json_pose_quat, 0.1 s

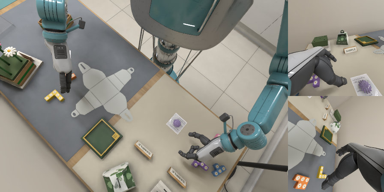R 446 -294 145, 26 -29 -92, 74 67 0, 96, tips 15 -12 123, 21 106 124, 4 106 125. L 475 228 56, -11 -53 -84, -98 19 0, 44, tips 15 -6 125, 15 -87 125, 6 -43 74. Base. Camera 586 33 705, -32 -5 -94, -39 92 9
{"right": {"position": [0.446, -0.294, 0.145], "rotation": [0.180, 0.400, 0.895, -0.080], "gripper": 0.096, "thumb": [0.015, -0.012, 0.123], "index": [0.021, 0.106, 0.124], "middle": [0.004, 0.106, 0.125]}, "left": {"position": [0.475, 0.228, 0.056], "rotation": [0.220, 0.610, -0.740, 0.179], "gripper": 0.044, "thumb": [0.015, -0.006, 0.125], "index": [0.015, -0.087, 0.125], "middle": [0.006, -0.043, 0.074]}, "base": [0.000, 0.000, 0.000]}

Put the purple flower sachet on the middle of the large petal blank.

{"left": {"position": [0.455, 0.202, 0.048], "rotation": [0.223, 0.611, -0.739, 0.177]}}
